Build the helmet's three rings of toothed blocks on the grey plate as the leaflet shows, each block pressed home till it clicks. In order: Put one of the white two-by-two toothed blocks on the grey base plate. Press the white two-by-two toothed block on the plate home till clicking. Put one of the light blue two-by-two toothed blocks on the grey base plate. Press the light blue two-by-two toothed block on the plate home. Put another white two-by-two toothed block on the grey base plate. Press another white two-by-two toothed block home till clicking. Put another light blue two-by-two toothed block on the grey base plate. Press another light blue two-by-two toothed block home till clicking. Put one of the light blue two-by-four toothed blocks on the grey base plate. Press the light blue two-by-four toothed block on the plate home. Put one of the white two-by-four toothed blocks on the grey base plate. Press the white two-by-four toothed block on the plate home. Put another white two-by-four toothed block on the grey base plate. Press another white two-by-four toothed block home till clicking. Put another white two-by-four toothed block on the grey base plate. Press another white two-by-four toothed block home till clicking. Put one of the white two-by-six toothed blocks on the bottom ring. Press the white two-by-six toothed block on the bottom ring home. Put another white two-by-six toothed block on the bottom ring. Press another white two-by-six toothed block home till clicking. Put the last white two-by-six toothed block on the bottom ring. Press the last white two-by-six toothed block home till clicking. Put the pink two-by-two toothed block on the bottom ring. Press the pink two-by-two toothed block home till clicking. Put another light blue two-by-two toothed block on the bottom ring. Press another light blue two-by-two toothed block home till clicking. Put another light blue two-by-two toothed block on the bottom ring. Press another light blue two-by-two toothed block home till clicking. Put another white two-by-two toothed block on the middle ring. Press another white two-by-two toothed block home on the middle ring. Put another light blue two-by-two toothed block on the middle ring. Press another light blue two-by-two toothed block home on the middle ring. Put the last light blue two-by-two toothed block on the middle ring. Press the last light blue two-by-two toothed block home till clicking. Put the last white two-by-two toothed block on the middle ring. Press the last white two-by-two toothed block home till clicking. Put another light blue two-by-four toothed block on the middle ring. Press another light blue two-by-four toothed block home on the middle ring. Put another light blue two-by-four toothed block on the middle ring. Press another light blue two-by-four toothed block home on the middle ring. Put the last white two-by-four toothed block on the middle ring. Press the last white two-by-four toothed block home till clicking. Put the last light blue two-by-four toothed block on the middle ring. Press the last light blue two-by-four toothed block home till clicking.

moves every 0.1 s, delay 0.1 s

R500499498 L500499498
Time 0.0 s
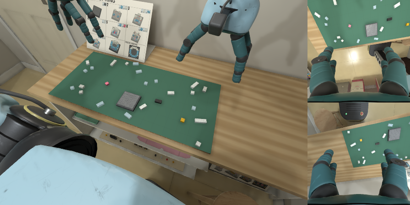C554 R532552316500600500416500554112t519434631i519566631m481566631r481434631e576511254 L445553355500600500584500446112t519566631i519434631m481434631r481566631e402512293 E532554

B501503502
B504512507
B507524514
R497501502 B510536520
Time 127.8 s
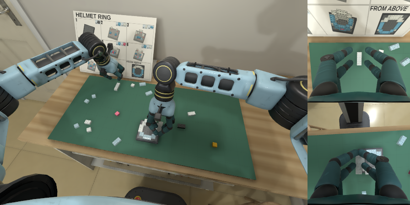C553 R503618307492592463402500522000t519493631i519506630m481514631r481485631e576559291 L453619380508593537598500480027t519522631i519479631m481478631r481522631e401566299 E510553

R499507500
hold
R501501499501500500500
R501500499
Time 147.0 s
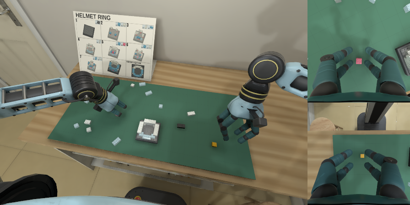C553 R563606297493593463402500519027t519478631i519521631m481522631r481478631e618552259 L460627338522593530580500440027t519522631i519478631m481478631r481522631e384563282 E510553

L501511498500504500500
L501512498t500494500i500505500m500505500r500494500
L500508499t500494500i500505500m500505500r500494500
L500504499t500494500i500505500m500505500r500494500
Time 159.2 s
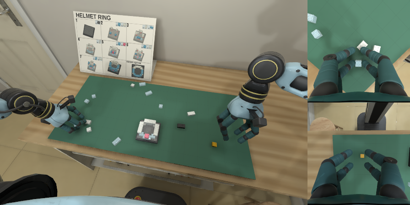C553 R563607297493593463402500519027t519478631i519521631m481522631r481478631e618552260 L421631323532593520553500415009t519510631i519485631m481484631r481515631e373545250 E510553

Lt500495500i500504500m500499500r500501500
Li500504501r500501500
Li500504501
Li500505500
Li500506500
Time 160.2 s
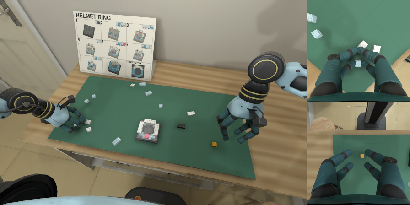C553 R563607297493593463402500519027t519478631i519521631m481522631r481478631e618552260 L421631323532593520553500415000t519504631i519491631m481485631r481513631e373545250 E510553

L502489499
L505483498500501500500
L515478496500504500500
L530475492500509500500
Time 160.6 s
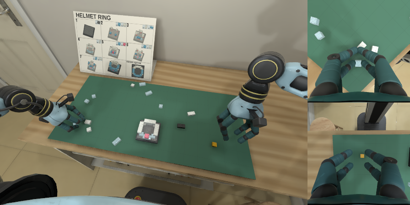C553 R563607297493593463402500519027t519478631i519521631m481522631r481478631e618552260 L422628322532593520553500415000t519504631i519491631m481485631r481513631e374545249 E510553

L548475489500514500500i500505498
L562477485500519500500t500497499
L570481483500521499500
L574484482500523499500
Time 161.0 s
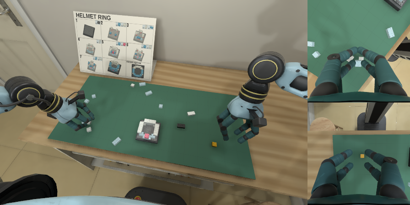C553 R563607297493593463402500519027t519478631i519521631m481522631r481478631e618553260 L438619319534593514538500407000t519504631i519491631m481485631r481513631e374546252 E510553

L575488482500523499500i500504498
L576490481500523499500t500498498
L576494481500523499500e526530566
L577496481500523499500
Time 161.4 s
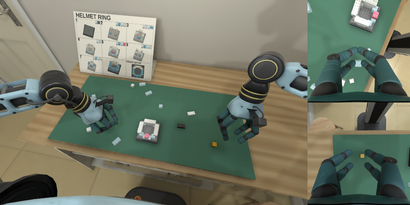C553 R563607297493593463402500519027t519478631i519521631m481522631r481478631e618552260 L463616312537593504512500401000t519504631i519491631m481485631r481513631e376554268 E510553

L572501482501522499500
L564505483501520499500
L549510487500515499500
L532514491500510499500
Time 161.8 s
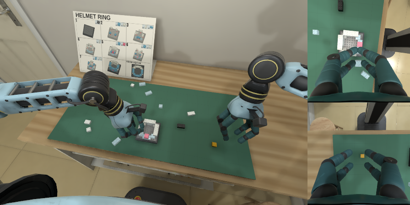C553 R562606297493593463402500519027t519478631i519521631m481522631r481478631e617552259 L486616306537593495487500401000t519504631i519491631m481485631r481513631e389563290 E510553

L517514494500505499500
L506511497
L501506498
hold
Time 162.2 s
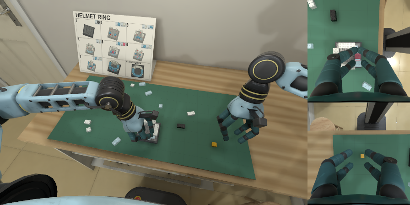C553 R562606296493593464402500519027t519478631i519521631m481522631r481478631e617552259 L493620304537593493480500402000t519504631i519491631m481485631r481513631e397568296 E510553

L499501500500500500500t500498499
hold
L500500499i500503498
L500500499
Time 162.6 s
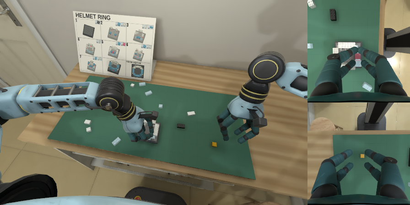C553 R563606297492593463402500519027t519478631i519521631m481522631r481478631e618552259 L493621304537593493480500402000t519504630i519491631m481485631r481513631e397568296 E510553

hold
hold
hold
L499500499
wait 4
L500501499
L500503499
L500504499
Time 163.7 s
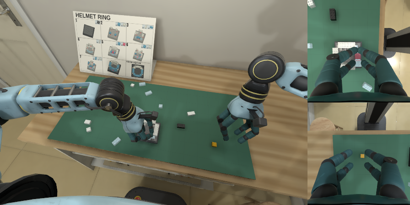C553 R563606297492593463402500519027t519478631i519521631m481522631r481478631e618552259 L493621304537593493480500402000t519504630i519491630m481485631r481513631e397568296 E510553

L499504499
L499504499
L500504500
L501504500
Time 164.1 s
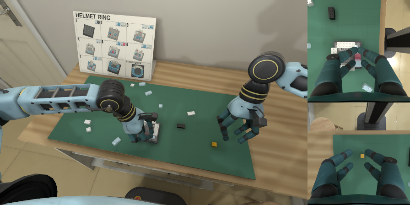C553 R563606297492593463402500519027t519478631i519521631m481522631r481478631e618552259 L492623304537593493480500402000t519504630i519491630m481485631r481513631e397569296 E510553

L502504500
L501503500
hold
L500501499
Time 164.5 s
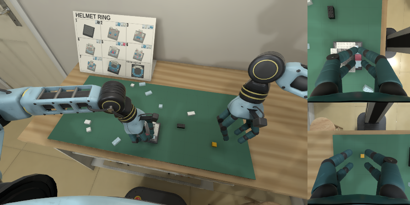C553 R563606297492593463402500519027t519478631i519521631m481522631r481478631e617552259 L493624305537593493480500402000t519504630i519491630m481485631r481513631e397569296 E510553

hold
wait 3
Lt500500499i500502499m500504499r500496499
Lt500508501i500495501m500499500r500501500
Lt500516501i500488501m500495500r500506500
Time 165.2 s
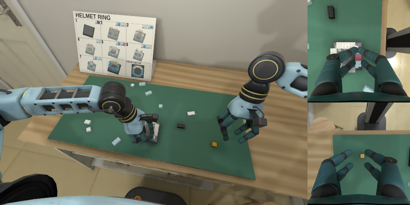C553 R563606297492593463402500519027t519478631i519521631m481522631r481478631e618552259 L493624305537593493480500402000t519505630i519491630m481485631r481513631e397570296 E510553

Lt500517501i500486501m500494500r500508500
Li500490500m500494500r500507500
Lm500497500
Lt500501500
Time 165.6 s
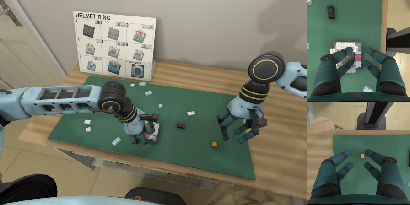C553 R563606297492593463402500519027t519478631i519521631m481522631r481478631e618552259 L493624305537593493480500402028t519522631i519478631m481479631r481521631e397570296 E510553

hold
L499498499i500501500
L499496499t500499500
L499493499
L499490497
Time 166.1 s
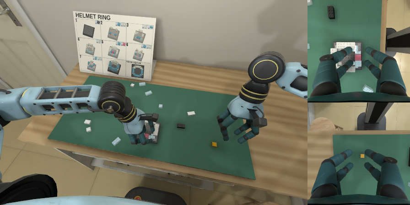C553 R563606297492593463402500519027t519478631i519521631m481522631r481478631e618552259 L493624305537592493480500402028t519522631i519478631m481478631r481522631e397569296 E510553

L498490493
L497493487
L496497485
L497501487
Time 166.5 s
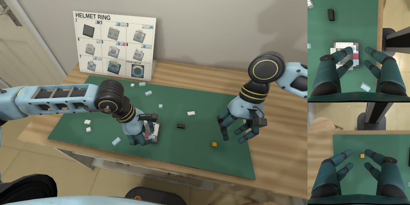C553 R562606296492593463402500519027t519478631i519521631m481522631r481478631e617552259 L492621302537593493480500402027t519522631i519478631m481478631r481522631e396568296 E510553

L498503492
L499506496
L500509498
L501513499
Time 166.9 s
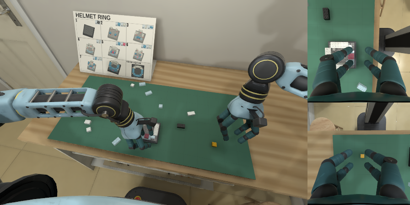C553 R563606297492593463402500519027t519478631i519521631m481522631r481478631e618552259 L492622300537592493480500402027t519522631i519478631m481479631r481522631e395569295 E510553

L501514499500500501500m500499501
hold
L500512498
Lm500497504
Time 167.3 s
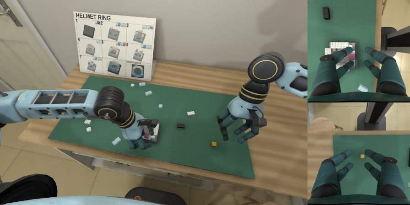C553 R563607297492593464402499519027t519478631i519521631m481522631r481478631e617553260 L492624301537593495480503402027t519522631i519478631m481481628r481522631e396570296 E510553

Lm500496505
Lm500495505
L499509497m500494506
L499501497
L497492499496498499500m500493506
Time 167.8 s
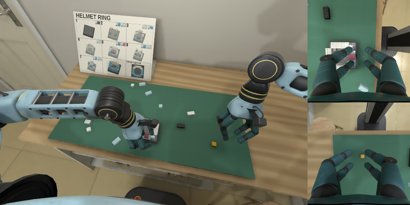C553 R563607297492593464402499519027t519478631i519521631m481522631r481478631e617553260 L492623301536593496480503402027t519522631i519478631m481481629r481522631e396570296 E510553

L487482509496492499500m500493505
L473475522498484499500
L456476535499476499500m500499500
L444484543500469499500m500503497
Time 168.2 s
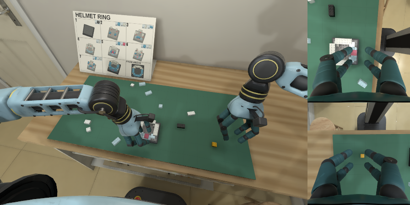C553 R562606297492593463402500519027t519478631i519521631m481522631r481478631e617552259 L488619303537593496488500401027t519522631i519478631m481475634r481522631e393566292 E510553

L437492549500465499500
L434497551500464500500
L434501551500464501500
L434503551500464501500
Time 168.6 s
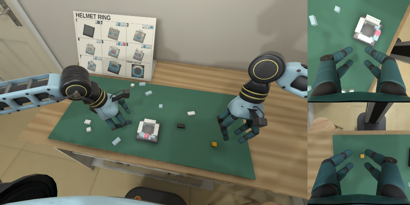C553 R563606297492593464402500519027t519478631i519521631m481522631r481478631e618552260 L469615319537592509525500403027t519522631i519478631m481478632r481522631e381559279 E510553

L434506550500464501500
L433508550500464501500
L433511550501464501500
L435514548501465501500
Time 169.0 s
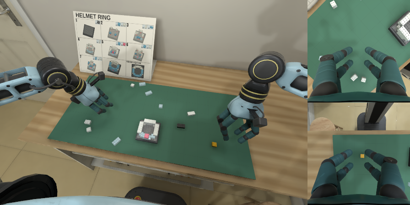C553 R563606297492593463402500519027t519478631i519521631m481522631r481478631e618552259 L447616337530593523562499422027t519522631i519478631m481478631r481522631e377555270 E510553

L442517543501468501500
L451519535501473501500
L466519525501481501500
L480519514501488501500
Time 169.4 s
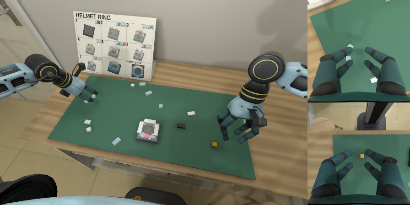C553 R563606297493593464402500519027t519478631i519521631m481522631r481478631e618552259 L426621353519593532587499450027t519522631i519478631m481478631r481522631e377555270 E510553

L491515506
L498510502
hold
hold
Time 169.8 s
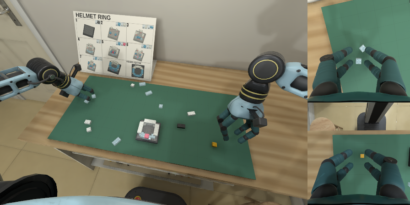C553 R563606297493593463402500519027t519478631i519521631m481522631r481478631e618552259 L421627357515593534592500460027t519522631i519478631m481478631r481522631e378557272 E510553

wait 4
L501499498
hold
hold
hold
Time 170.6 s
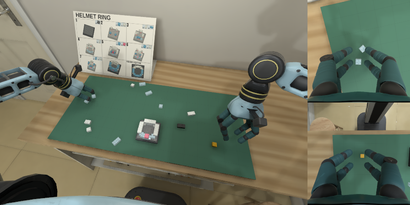C553 R563606297493593463402500519027t519478631i519521631m481522631r481478631e618552259 L421627357515593535592500460027t519522631i519478631m481478631r481522631e378557272 E510553

L500506499500501500500t500494500i500505500m500506500r500495500
L500511499500502500500
L500512499t500494500m500506500r500495500
L500508499t500494500i500505500m500506500r500495500
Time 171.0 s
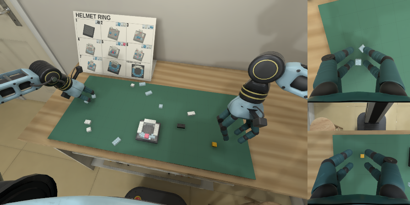C553 R563606297493593463402500519027t519478631i519521631m481522631r481478631e618552259 L421630357516593534591500458018t519517631i519482631m481483631r481518631e378557272 E510553

L501503499500501500500t500494500i500505500m500506500r500495500
Lt500494500m500506500r500495500
Lt500494500i500505500m500501499r500501500
L501501499t500494500i500505500r500501500
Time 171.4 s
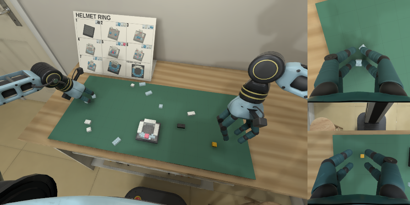C553 R563606297493593464402500519027t519478631i519521631m481522631r481478631e618552260 L421631357516593534591500458006t519510631i519487631m481485632r481515632e378558273 E510553

hold
Li500505500
Li500505500m500501500
Li500505500
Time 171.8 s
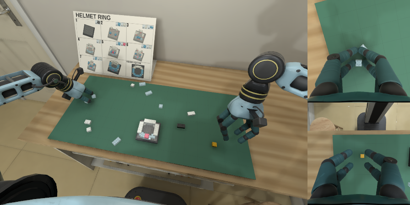C553 R563606297493593463402500519027t519478631i519521631m481522631r481478631e618552259 L421631357516593534591500457000t519505632i519491631m481485631r481516631e378558273 E510553

Lt500496498i500504498m500505498r500495498
Lt500495498i500504497m500506498r500494498
Lt500494498i500504497r500494498
Lt500495498
L500497499i500505498
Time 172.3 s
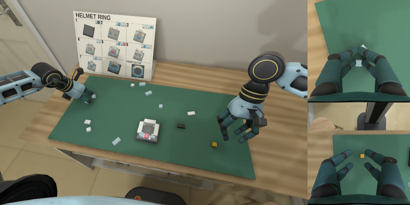C553 R563606297493593463402500519027t519478631i519521631m481522631r481478631e618552259 L421631357516593534591500457000t519504631i519491631m481486631r481514631e378558273 E510553

L500495499
L502489498500499500500
L504483497500497500500
L513478491500491500500t500497499i500505498
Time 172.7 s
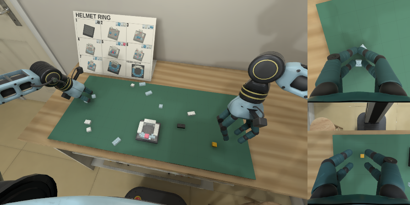C553 R563606297493593463402500519027t519478631i519521631m481522631r481478631e618552259 L421629356516593534591500458000t519503631i519491631m481486631r481514631e378558272 E510553

L525476483500482500500
L538477475500473500500
L548479469500467500500t500497498e506502515
L553482465500463500500e511505525
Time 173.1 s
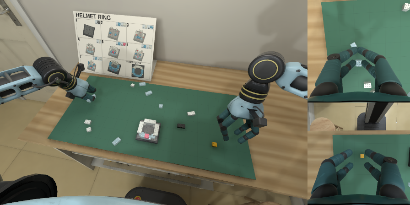C553 R563606297493593463402500519027t519478631i519521631m481522631r481478631e618552259 L430622351508593536598500478000t519504631i519491631m481486631r481514631e378556272 E510553

L555485463500460500500t500498498i500504498e518510536
L555488462500459500500e527517545
L555490461500459500500
L556491460500460500500
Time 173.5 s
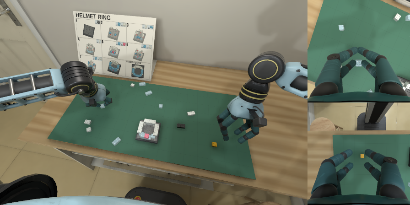C553 R563606297493593463402500519027t519478631i519521631m481522631r481478631e618552260 L447617338492593536597499524000t519504631i519491631m481486631r481514631e383559281 E510553

L557493460500460500500
L558495459500460501500e566518555
L558497458499460501500e572507551
L558498458499460501500e576495545
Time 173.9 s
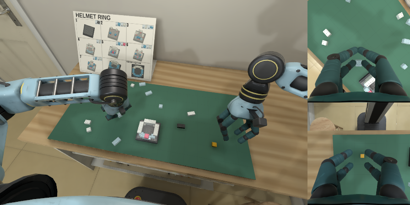C553 R563607297493593463402500519027t519478631i519521631m481522631r481478631e618552259 L466615325477593529576499565000t519504630i519491631m481486631r481514631e400567299 E510553

L558501458499460501500e576489537
L554504460499462501500e573487527
L548508464499466500500e563486518
L538511471500473500500t500498499e548487511
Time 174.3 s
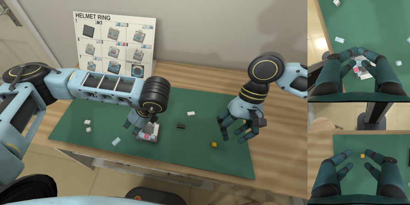C553 R562607296493593463402500519027t519478631i519521631m481522631r481478631e617553259 L484616311465592516540499592000t519504630i519491631m481486631r481514631e424565312 E510553

L525514480500482499500e533487506
L514513488499489499500e520490503
L505510495499495499500e508489502
L501506498e504493501
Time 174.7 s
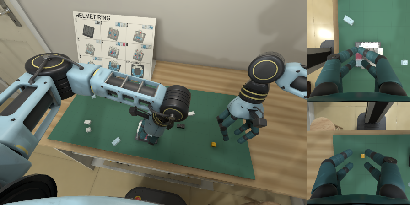C553 R562607296492593463402500519027t519478631i519521631m481522631r481478631e617552259 L492620305463592508519499598000t519504630i519492631m481486631r481514631e438561315 E510553

Le500494501
L500501499
Li500503498
hold
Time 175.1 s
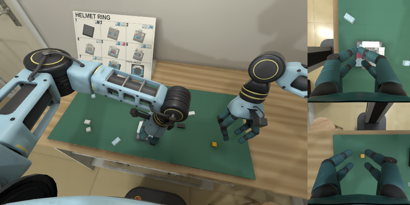C553 R562606296492593463402500519027t519478631i519521631m481522631r481478631e617552259 L493621304463593507519500598000t519504630i519492630m481486631r481514631e439558315 E510553

hold
Li500503499
hold
L497500499
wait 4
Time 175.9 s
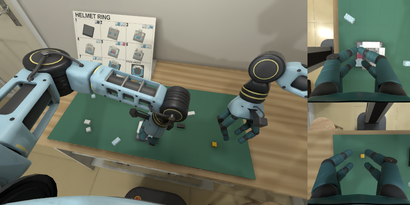C553 R562606296492593463402499519027t519478631i519521631m481522631r481478631e617552259 L492621304463593507519500598000t519504630i519491630m481486631r481514631e439558315 E510553

L499500500
Le502497500
L499501500e501492501
Re499497501 L499503500500501500500e502490501
L499505500e504494500
L499505499
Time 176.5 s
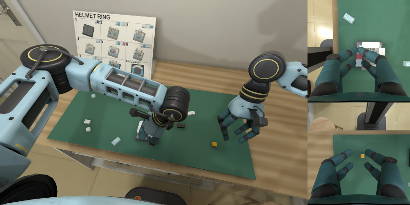C553 R562606296492593463402500519027t519478631i519521631m481522631r481478631e617552259 L492621305463593508519500598000t519504630i519491630m481486631r481514631e439556315 E510553

L499505499
L498505500
L498504501
L498503500
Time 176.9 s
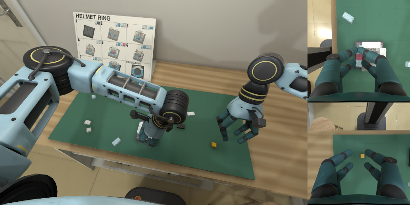C553 R562607296492593463402499519027t519478631i519521631m481522631r481478631e617552259 L492624305463593508520500598000t519504630i519491630m481486631r481514631e439557315 E510553

L499502500
hold
hold
L499500499
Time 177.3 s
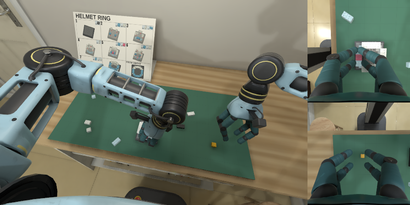C553 R562607296492593463402499519027t519478631i519521631m481522631r481478631e617552259 L492625305463593508520500598000t519504630i519491630m481486631r481514631e439557315 E510553

hold
hold
Lt500500499i500502499m500504499r500496499
Lt500508500i500495500m500499499r500500499
Lt500516501i500488501m500494500r500505500
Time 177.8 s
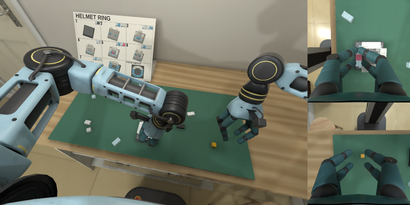C553 R562607296492593463402499519027t519478631i519521631m481522631r481478631e617552259 L492625305463593508520500598000t519505630i519491630m481486631r481514631e439557315 E510553

Lt500517501i500486501m500493500r500507500
Li500490501m500493501r500507501
Lt500505500i500495500m500496500r500504500
Lt500501500
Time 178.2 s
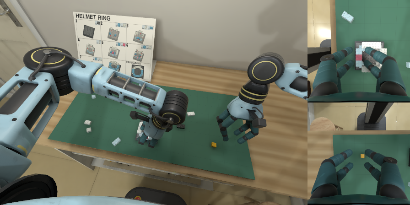C553 R562607296492593463402499519027t519478631i519521631m481522631r481478631e617552259 L492625305463593508520500598028t519522631i519478631m481479631r481521631e439557315 E510553

hold
L499498499t500499500i500501500
L499496499
L499492498
L499490497e500489501
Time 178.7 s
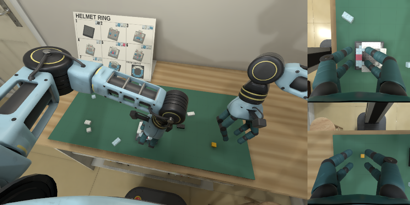C553 R562607296492593463402499519027t519478631i519521631m481522631r481478631e617552259 L492625305463593508520500598028t519522631i519478631m481478631r481522631e439557315 E510553

L498490493e502485501
L497493487e502486501
L497497484e502491501
L497501486e502498500
